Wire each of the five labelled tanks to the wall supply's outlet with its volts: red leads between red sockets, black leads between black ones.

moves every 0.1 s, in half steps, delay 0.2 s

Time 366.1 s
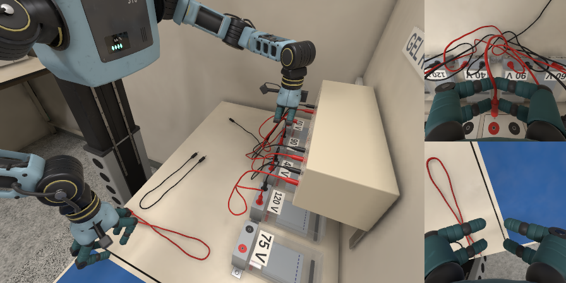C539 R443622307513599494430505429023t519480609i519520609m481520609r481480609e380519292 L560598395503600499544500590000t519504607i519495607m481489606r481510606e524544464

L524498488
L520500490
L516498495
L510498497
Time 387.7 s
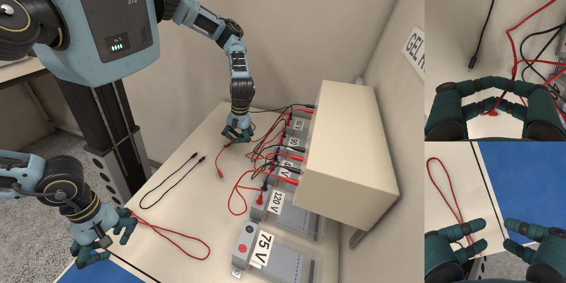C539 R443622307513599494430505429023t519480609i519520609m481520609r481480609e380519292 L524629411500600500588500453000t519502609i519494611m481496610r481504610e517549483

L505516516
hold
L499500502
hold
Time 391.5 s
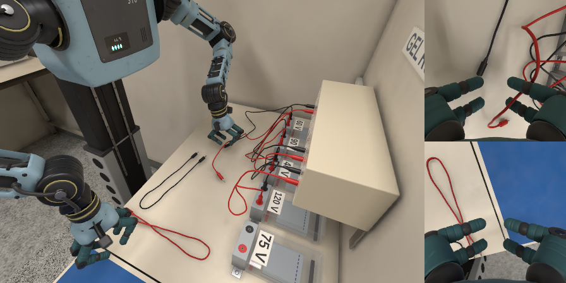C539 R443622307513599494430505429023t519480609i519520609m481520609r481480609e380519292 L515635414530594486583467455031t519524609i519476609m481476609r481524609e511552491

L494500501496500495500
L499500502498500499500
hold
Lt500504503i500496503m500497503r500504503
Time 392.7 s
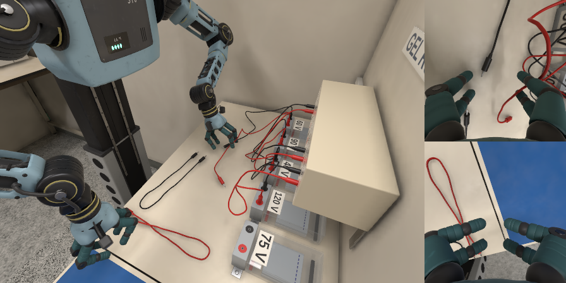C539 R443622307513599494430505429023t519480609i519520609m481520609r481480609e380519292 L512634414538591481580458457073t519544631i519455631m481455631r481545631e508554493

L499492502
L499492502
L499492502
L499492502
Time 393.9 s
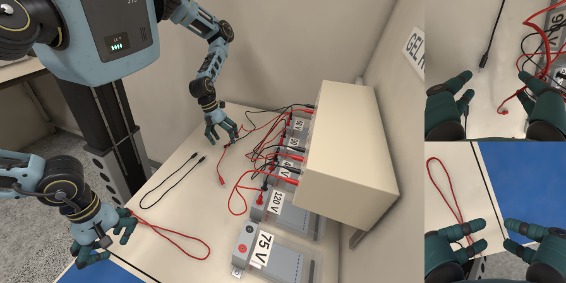C539 R443622307513599494430505429023t519480609i519520609m481520609r481480609e380519292 L512627414538591481580458457075t519545631i519454631m481454631r481546631e509551494

L499470502
hold
hold
hold
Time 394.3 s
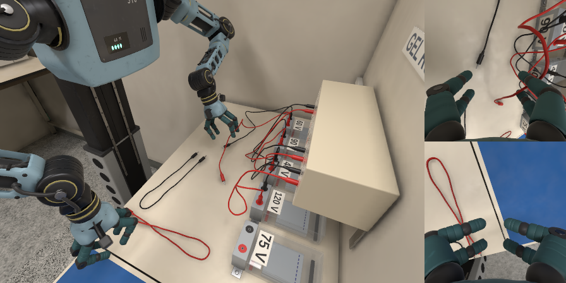C539 R443622307513599494430505429023t519480609i519520609m481520609r481480609e380519292 L512621414538591481580458457075t519545631i519454631m481454631r481546631e510549495

hold
L494492491499482504500
L490486480500464507500
L483482473500444510500
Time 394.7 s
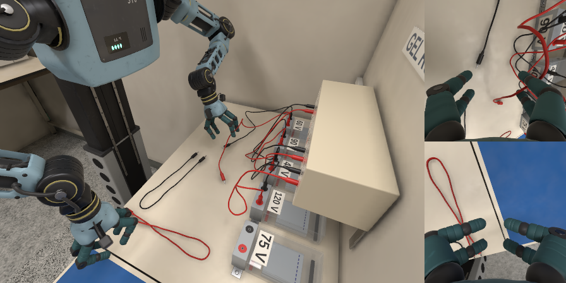C539 R443622307513599494430505429023t519480609i519520609m481520609r481480609e380519292 L512620414538591481580458457075t519545631i519454631m481454631r481546631e510549495

L481480471501434508500
L480476470502430504500
L481474471502430497500
L481472471503436492500
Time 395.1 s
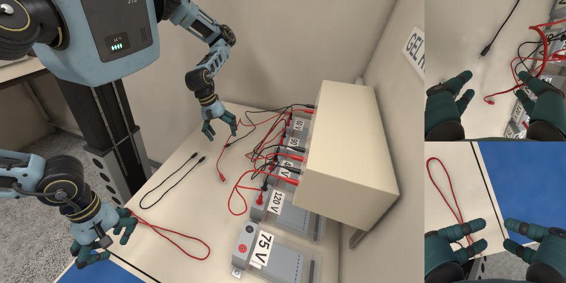C539 R443622307513599494430505429023t519480609i519520609m481520609r481480609e380519292 L510617410537593494591462485075t519545631i519454631m481454631r481546631e511555488

L483472473504446491500
L490478480503466492500
hold
hold
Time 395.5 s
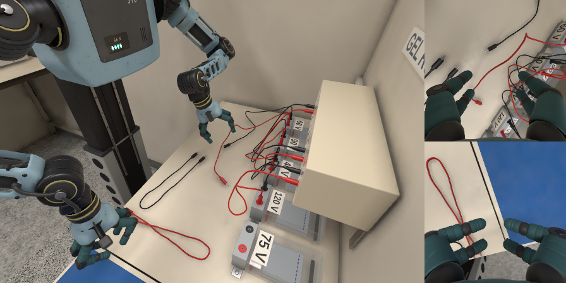C539 R443622307513599494430505429023t519480609i519520609m481520609r481480609e380519292 L507613406540591508590459515075t519545631i519454631m481454631r481546631e509563474

hold
L498500503
L498500503
L498500503
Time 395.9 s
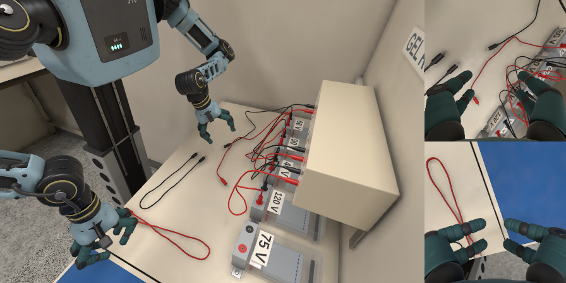C539 R443622307513599494430505429023t519480609i519520609m481520609r481480609e380519292 L507612404541591512588458521075t519545631i519454631m481454631r481546631e509565470

L499502504
hold
hold
hold
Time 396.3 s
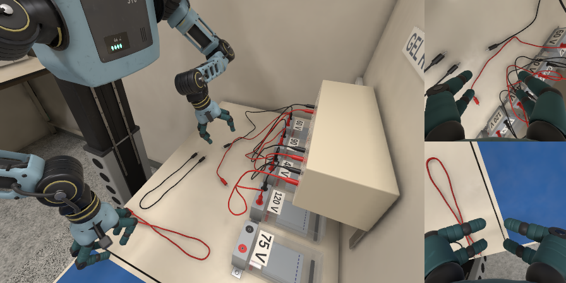C539 R443622307513599494430505429023t519480609i519520609m481520609r481480609e380519292 L507612404541591512588458521075t519545631i519454631m481454631r481546631e509565470

hold
R499498502499498502500 L499504482497492508500t500492492i500511487m500512487r500488487
L499510457491484518500t500484483i500514484m500515484r500485484
L500520433485474531500t500484483i500515483m500515483r500484483
L499528420479468542500t500489487i500511487m500510487r500489487
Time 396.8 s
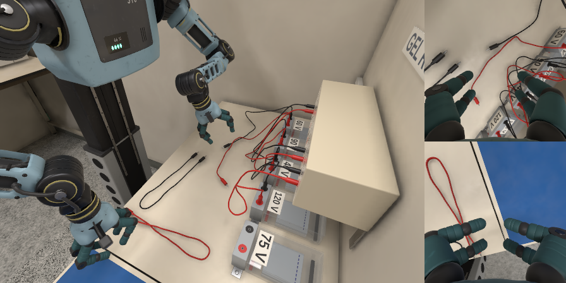C539 R443622307513599494430505429023t519480609i519520609m481520609r481480609e380519292 L507612404540591512588458522071t519544630i519456630m481457630r481544630e508565470

L497540416477464548500t500492492i500509491m500508491r500492491
L497552416477462548500t500492495i500508494m500508494r500492494
L498576424481470536500t500501500i500501500m500501500r500500499
L501594434486482522500t500495496i500509495m500509495r500491495
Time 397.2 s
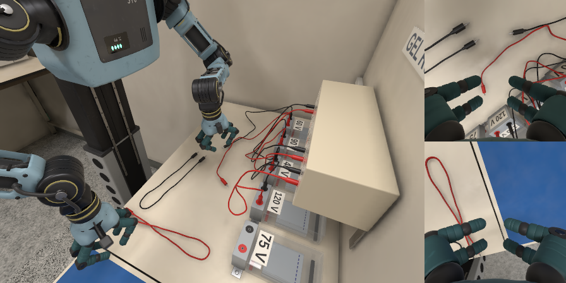C539 R443622307513599493430504428023t519480609i519520609m481520609r481480609e380519292 L506618389514599507589485543035t519525611i519474611m481474611r481526611e506568463

L502600454t500497499i500504499m500504499r500497499
L501590476t500491495i500511493m500511493r500489494
L499558492t500500501i500500501m500500501r500500501
L500528500t500501501
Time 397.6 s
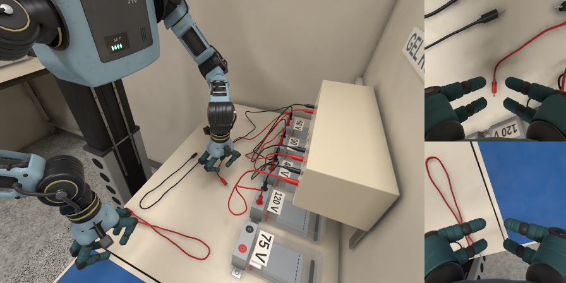C539 R443622307513599493430504428023t519480609i519520609m481520609r481480609e380519292 L506634378500600501585500553024t519520608i519480608m481480608r481520608e501571454

hold
hold
hold
hold
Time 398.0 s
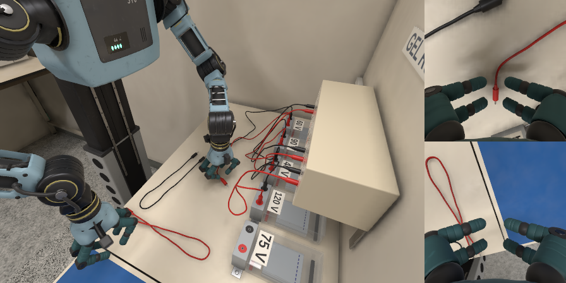C539 R443622307513599493430504428023t519480609i519520609m481520609r481480609e380519292 L506639377500600500585500553023t519520609i519480609m481481609r481519609e500572452

hold
R499498504
L500498503
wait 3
L498510503
L495520504
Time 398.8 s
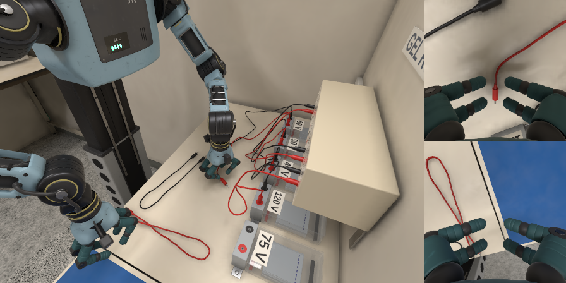C539 R443622307513599493430504428023t519480609i519520609m481520609r481480609e380519292 L506639377500600500585500553024t519520609i519480609m481480609r481520609e500572453

L494530505
L496532505
L499530504
L500524503
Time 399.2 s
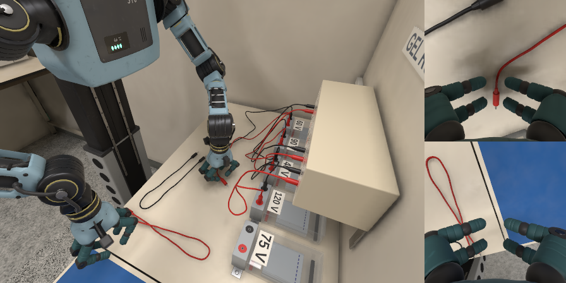C539 R443622307513599493430504428023t519480609i519520609m481520609r481480609e380519292 L506643377500600500585500553024t519520609i519480609m481480609r481520609e499573452

L499514502
hold
L500504503
L500504503
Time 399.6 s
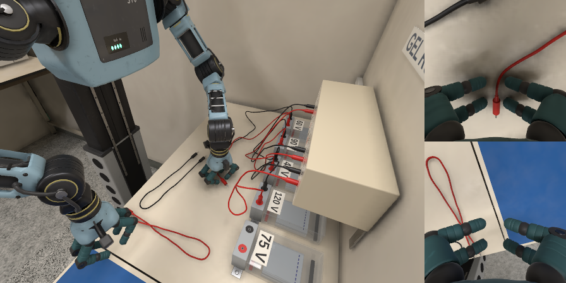C539 R443622307513599493430504428023t519480609i519520609m481520609r481480609e380519292 L506646377500600500585500553023t519520609i519480609m481480609r481520609e498573452

Lt500500501r500500501
Lt500496501i500504501m500504501r500496501
L500506503
L500508503t500495500i500505500m500505500r500495500
Lt500495500i500505500m500505500r500495500
Lt500495501i500504501m500504501r500496501
Lt500496501i500504501m500504501r500496501
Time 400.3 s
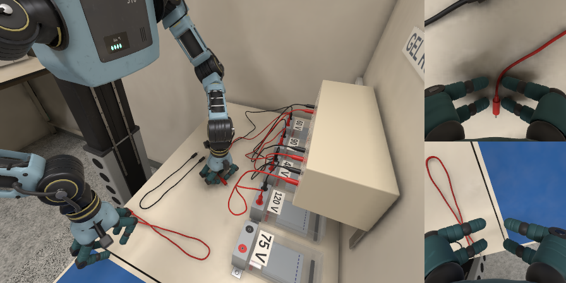C539 R443622307513599493430504428023t519480609i519520609m481520609r481480609e380519292 L506646377500600500585500553015t519516609i519484609m481484609r481516609e498573451

Lt500496501i500504501m500502501r500498501
Lt500496501i500504501m500499501r500501501
Lt500496501i500504501
Lt500496501i500504501
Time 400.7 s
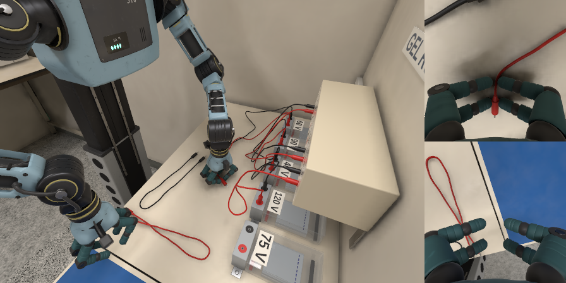C539 R443622307513599493430504428023t519480609i519520609m481520609r481480609e380519292 L506646377500600500585500553006t519511608i519488608m481488608r481513608e498573451

Lt500496501i500504501
Lt500495501i500505501
Lt500497498i500505497m500505497r500495497
Lt500491491i500515487m500516488r500484488
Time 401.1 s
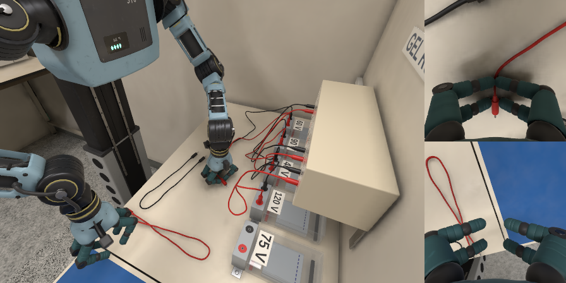C539 R443622307513599493430504428023t519480609i519520609m481520609r481480609e380519292 L506646377500600500585500553000t519507609i519492609m481487609r481513609e498573451

Lt500486485i500522476m500523478r500477478
Lt500484484i500523474m500523476r500477476
R499498504 Lr500478478
Li500522476
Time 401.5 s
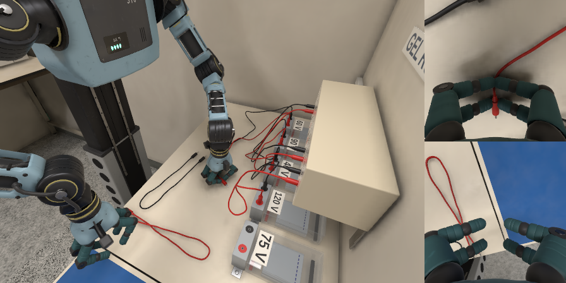C539 R443622307513599493430504428023t519480609i519520609m481520609r481480609e380519292 L506647377500600500585500553000t519505608i519493608m481490607r481510607e498573451

hold
hold
L499476504
L499444504
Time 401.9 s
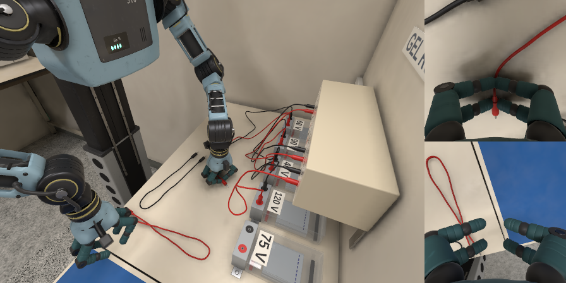C539 R443622307513599493430504428023t519480609i519520609m481520609r481480609e380519292 L506647377500600500585500553000t519505607i519494607m481490607r481510606e498573451

L500402503
L501374506500498500500
L503358510500492500500
L509352514500484500500
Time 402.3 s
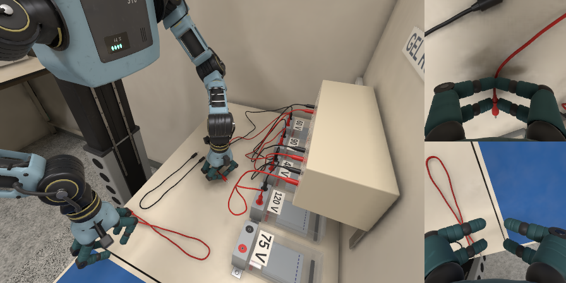C539 R443622307513599494430504428023t519480609i519520609m481520609r481480609e380519292 L506639377500600500585500553000t519505607i519494608m481490607r481510607e500573453

L523356529502476501500
L538366546502468501500e550458527
L561388562502464501500e568436550
L582408575500460500500e573420566
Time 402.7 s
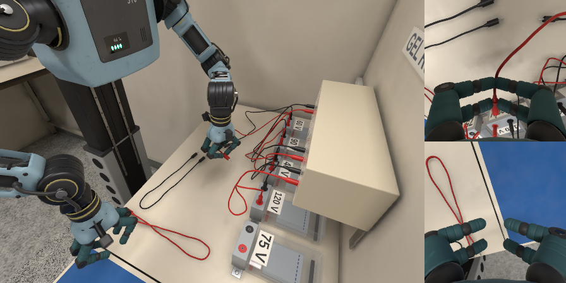C539 R443622307513599494430504428023t519480609i519520609m481520609r481480609e380519292 L507615379501600499581500559000t519505607i519494608m481490607r481510607e505569456

L603434576500458500500e556430569
L618454569500458500500
L631476554500462500500
L638490535500466500500
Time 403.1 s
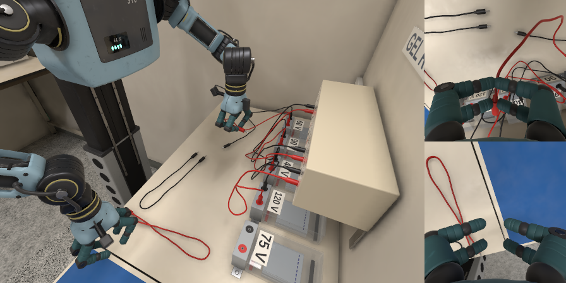C539 R443622307513599494430504428023t519480609i519520609m481520609r481480609e380519292 L520598390501600499565500576000t519505607i519494608m481490607r481510607e515558466

L640504516500474500500
L633512498501480498500
L613516488
L585514483
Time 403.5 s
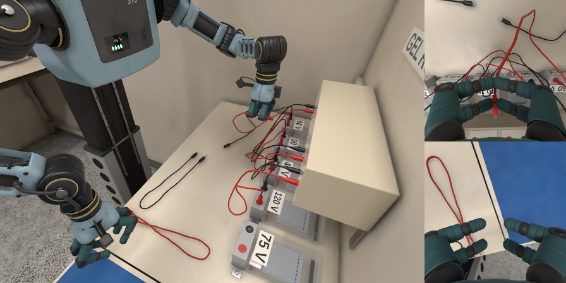C539 R443622307513599493430504428023t519480609i519520609m481520609r481480609e380519292 L543595397500600499548501588000t519505607i519494608m481490607r481510607e519552470

L548508488
hold
L504500501
L499500502
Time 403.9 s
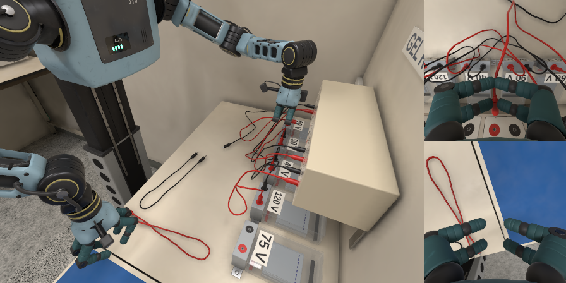C539 R443622307513599493430504428023t519480609i519520609m481520609r481480609e380519292 L559598395500600500544500590000t519505607i519494608m481490607r481510607e521550462

L499500502498500499500
hold
hold
L511498495498504499500
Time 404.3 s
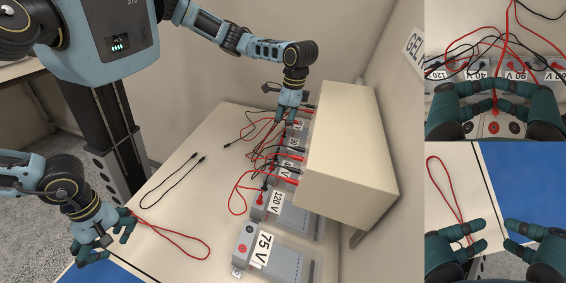C539 R443622307513599493430504428023t519480609i519520609m481520609r481480609e380519292 L560598395501600500544500590000t519505607i519494608m481490607r481510607e521549461

L521496488498508496500
L529496484
L527498487
L522498491
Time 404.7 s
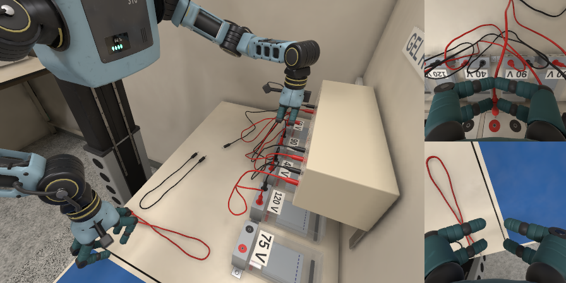C539 R443622307513599493430504428023t519480609i519520609m481520609r481480609e380519292 L561598394501600499545500589000t519505607i519494608m481490607r481510607e522549460

L515498493
hold
L504498501
hold
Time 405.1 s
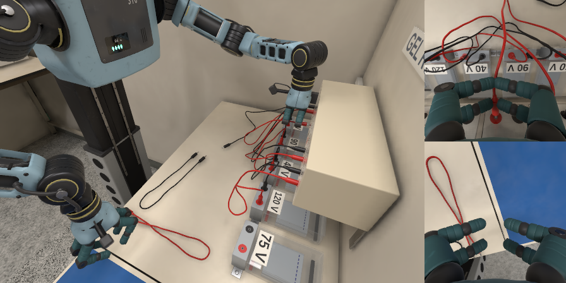C539 R443622307513599493430504428023t519480609i519520609m481520609r481480609e380519292 L566598392502600498547500588000t519505607i519494608m481490607r481510607e522547457

hold
hold
L510500497
L518500493
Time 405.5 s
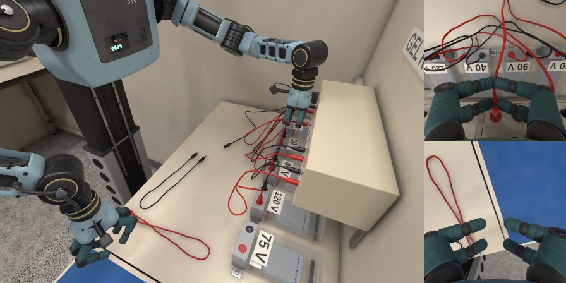C539 R442622307513599493430504428023t519480609i519520609m481520609r481480609e380519292 L566598392503600498547500588000t519505607i519494608m481490607r481510607e522547456

L523502489
L524502491
hold
L516502495
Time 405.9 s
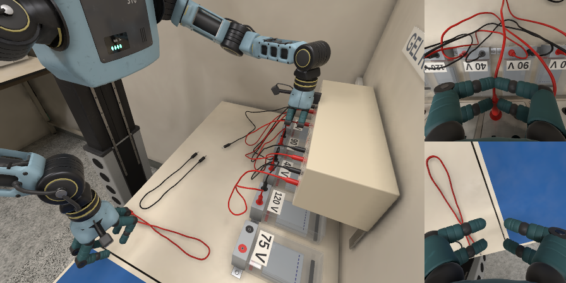C539 R442622308513599493430504428023t519480609i519520609m481520609r481480609e380519292 L568598391503600498547500588000t519505607i519494608m481490607r481510607e522547454

hold
hold
hold
hold
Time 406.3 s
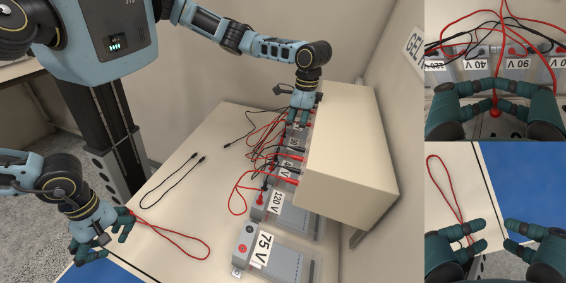C539 R442622308513599493431504428023t519480609i519520609m481520609r481480609e380519292 L569598390503600498547500588000t519505607i519494608m481490607r481510607e523546453

L507502498t500487487i500520478m500520480r500480481
L502500501t500496494i500510489m500511490r500489490
L502500501t500509500i500494499m500497499r500503500
Lt500515502i500486501m500490502r500510502
Lt500516503i500484503m500489503r500511503
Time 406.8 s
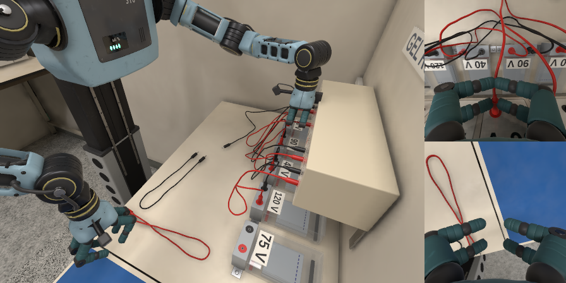C539 R442622308513599493430504428023t519480609i519520609m481520609r481480609e380519292 L568597390504600498547500588000t519505607i519494608m481490607r481510607e523546453

Lt500510502i500487502m500490503r500511503
L495498504t500503500i500495501m500496501r500504501
hold
Lt500499500i500501500m500501500
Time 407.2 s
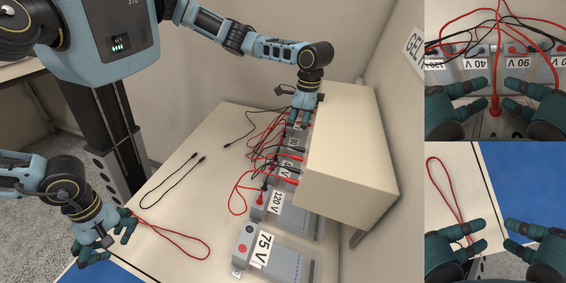C539 R443622307513599494430504428023t519480609i519520609m481520609r481480609e380519292 L569598390503600498547500588024t519521609i519481609m481480609r481520609e523546453

L496498505r500499500
hold
hold
hold
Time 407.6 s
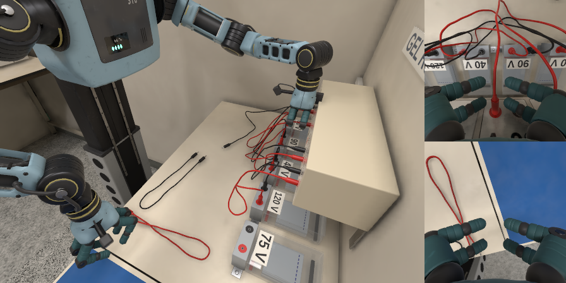C539 R443622307513599493430504428023t519480609i519520609m481520609r481480609e380519292 L569598390503600498547500588024t519520609i519480609m481479609r481521609e523546454

hold
R499502502 L491478508
R500504500 L481456513500502500500
L451442529501512498500
L422448545502524497500
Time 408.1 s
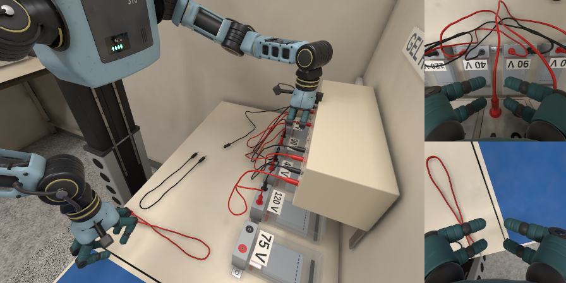C539 R443622307513599493430504428023t519480609i519520609m481520609r481480609e380519292 L569598390503600498547500588024t519520609i519480609m481480609r481520609e523546454

R499498502 L401470561505542494500
L394496571507556490500
L395520572509568492500
L402534569512574494500
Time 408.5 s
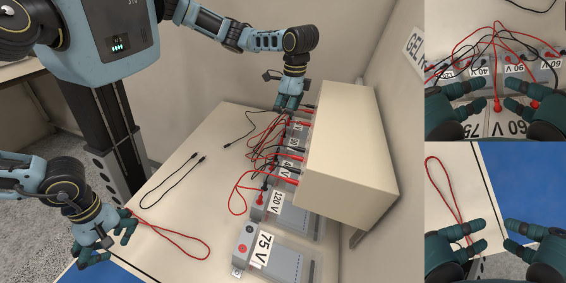C539 R443623307513599494430504428023t519480609i519520609m481520609r481480609e380519292 L558588396506600499557498582024t519520609i519480609m481480609r481520609e522547465

L411542567512578497500
L419546562512580497500
L425548559513582499500
L427548556512584501500
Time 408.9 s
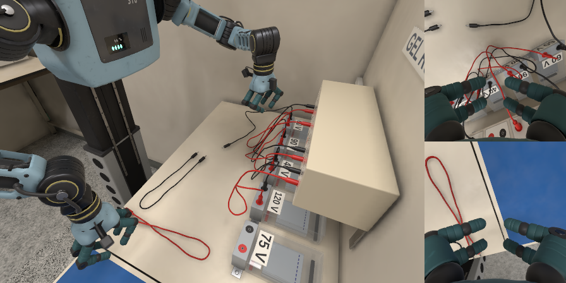C539 R443623307513599493430504428023t519480609i519520609m481520609r481480609e380519292 L541593408512599501585490552024t519520609i519480609m481480609r481520609e518548481

L428548554512584504500
L431550551511584505500
L432554549510582507500
L432556549508580509500
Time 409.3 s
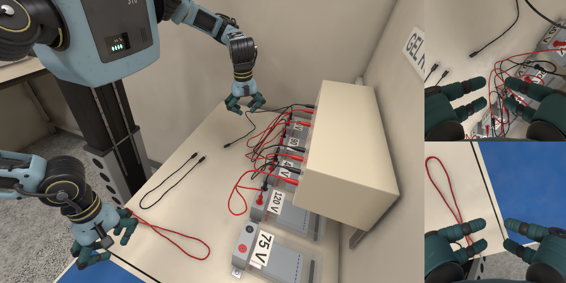C539 R443623307513599493430504428023t519480609i519520609m481520609r481480609e380519292 L529601417513599502599487504024t519520609i519480609m481480609r481520609e514546492

L429560550506580512500
L428568547503578512500
L432582545502574514500
L447596535501568513500
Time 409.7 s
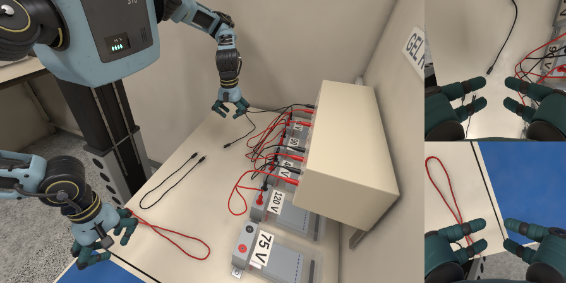C539 R443623307513599493430504428023t519480609i519520609m481520609r481480609e380519292 L517610425509600502590492457024t519520609i519480609m481480609r481520609e509544500

L494602508502554511500
L543600482500540507500
L573584464499522504500e521536444
L574564463
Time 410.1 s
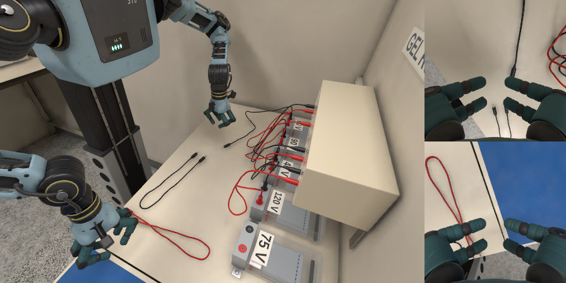C539 R443623307513599493430504428023t519480609i519520609m481520609r481480609e380519292 L508626431502600500565499424024t519520609i519480609m481480609r481520609e506546503

L551536475
L525516489
hold
hold
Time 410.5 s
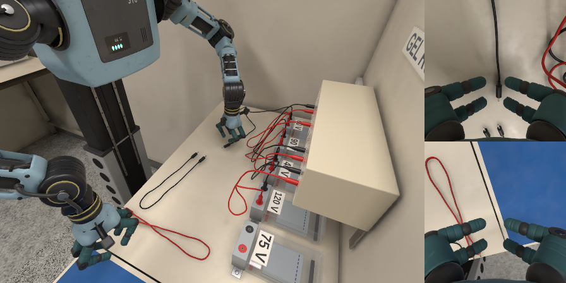C539 R443623307513599493430504428023t519480609i519520609m481520609r481480609e380519292 L520639425499600501557501418024t519520609i519480609m481480609r481520609e509551494

hold
hold
hold
L500498500
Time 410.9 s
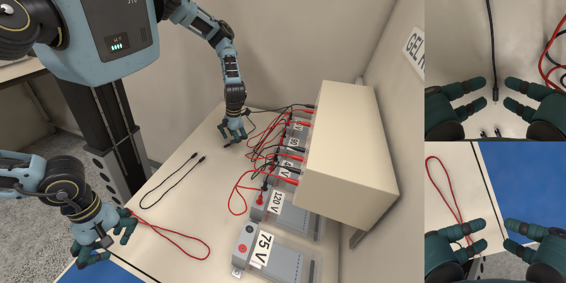C539 R443623307513599493430504428023t519480609i519520609m481520609r481480609e380519292 L520639425500600500558500418024t519520609i519480609m481480609r481520609e509552493

R499500502 L502500497
hold
L501500498
hold
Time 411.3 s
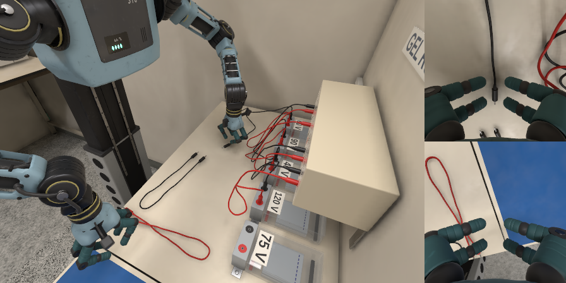C539 R443623307513599493430504428023t519480609i519520609m481520609r481480609e380519292 L521639425500600500558500418024t519520609i519480609m481480609r481520609e510552493

hold
L495508504
L494518505500498500500
L494530505
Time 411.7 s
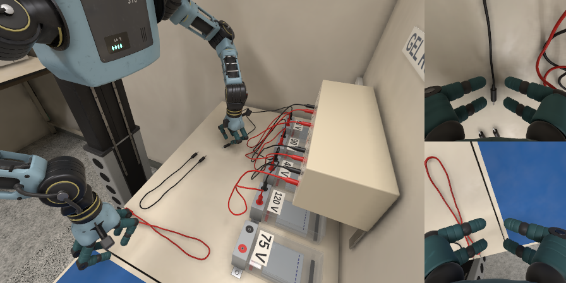C539 R443623307513599493430504428023t519480609i519520609m481520609r481480609e380520292 L521639424500600500558500418024t519520609i519480609m481480609r481520609e510552493

L496532505
L498530503
L499524502
hold
